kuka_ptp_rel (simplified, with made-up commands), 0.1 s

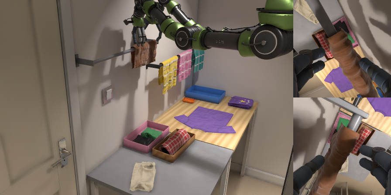R joints 2 70 61 20 -94 156, 798 -207 662, 1 0 -100, -87 -50 -1, 56, tips 0 -37 145, 12 36 146, -12 36 147. L joints -19 78 43 10 -81 167, 799 -47 663, 2 -1 -100, 83 -56 2, 55, tips 0 37 145, 12 -35 146, -12 -36 146. Torso joints 842. Base. Camera -6 1262 951, 46 -81 -37, -87 -50 1

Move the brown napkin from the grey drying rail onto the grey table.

R: PTP_REL {A1 0.01, A2 -0.34, A3 0.15, A4 0.00, A5 0.18, A6 -0.08}
R: GRIP(56.2)
L: PTP_REL {A1 -0.01, A2 -0.40, A3 0.28, A4 0.00, A5 0.11, A6 -0.01}
